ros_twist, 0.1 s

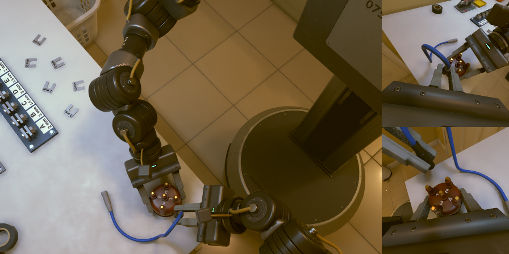R 526 -123 26, 21 67 -71, 95 -30 0, 69. L 528 -67 89, 51 -57 -64, -75 -66 -2, 16. Camera 593 47 929, -24 -28 -93, -76 65 0

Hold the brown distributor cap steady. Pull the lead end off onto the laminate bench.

right_twist: {linear: {x: 0.000, y: 0.000, z: 0.000}, angular: {x: 0.00, y: 0.00, z: 0.00}}
right_gripper: {position: 0.059}
left_twist: {linear: {x: 0.014, y: 0.043, z: -0.134}, angular: {x: -0.33, y: -0.33, z: 0.12}}
left_gripper: {position: 0.000}
